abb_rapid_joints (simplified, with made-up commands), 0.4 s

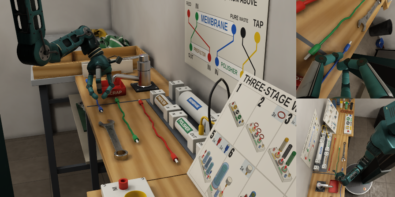R joints -34 -5 103 -37 -93 -165, 303 15 49, -28 -57 -77, -95 4 32, 15, tips 0 -16 152, -13 -8 128, -14 8 153. Torso joints 756. Base. Camera -184 -1300 538, 44 83 -34, 88 -48 -3
MoveAbsJ [-34.0,-5.3,103.4,-37.0,-92.7,-165.4], v10, fine, tool0;
g_MoveTo 14.8;
Set_thumb [0.0,-16.2,152.2];
Set_index [-13.0,-7.5,128.0];
Set_middle [-13.7,7.9,152.6];
Set_torso [756.1];
Set_base [0.0,0.0,0.0];

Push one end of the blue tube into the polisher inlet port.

MoveAbsJ [-31.6,-8.6,105.9,-35.3,-88.5,-165.0], v40, fine, tool0;
g_MoveTo 14.6;
Set_thumb [0.0,-16.3,152.2];
Set_index [-12.0,-6.7,128.4];
Set_middle [-14.2,8.6,152.6];
